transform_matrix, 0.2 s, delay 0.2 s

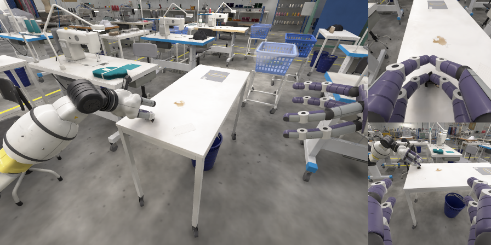R 695 -317 974, 44 85 -30, 89 -45 4, 202, tips 29 -117 235, 29 116 235, -29 116 235, -29 -116 235. L 875 262 827, 75 -34 -56, -41 -91 0, 0, tips 29 9 236, 29 -11 237, -29 -12 236, -29 14 236. Camera 172 9 1265, 80 8 -59, 10 -99 0
right matrix: 0.096 0.891 0.443 0.695 0.284 -0.451 0.846 -0.317 0.954 0.045 -0.297 0.974; gripper: 0.202; thumb: 0.029 -0.117 0.235; index: 0.029 0.116 0.235; middle: -0.029 0.116 0.235; ring: -0.029 -0.116 0.235
left matrix: 0.510 -0.413 0.755 0.875 -0.230 -0.911 -0.343 0.262 0.829 0.001 -0.560 0.827; gripper: 0.000; thumb: 0.029 0.009 0.236; index: 0.029 -0.011 0.237; middle: -0.029 -0.012 0.236; ring: -0.029 0.014 0.236

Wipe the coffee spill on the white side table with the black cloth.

right matrix: 0.097 0.892 0.443 0.695 0.286 -0.451 0.846 -0.317 0.953 0.045 -0.298 0.974
left matrix: 0.513 -0.413 0.752 0.874 -0.232 -0.911 -0.342 0.263 0.826 0.001 -0.563 0.814; thumb: 0.029 -0.004 0.230; index: 0.029 0.009 0.228; middle: -0.029 0.005 0.228; ring: -0.029 -0.003 0.229
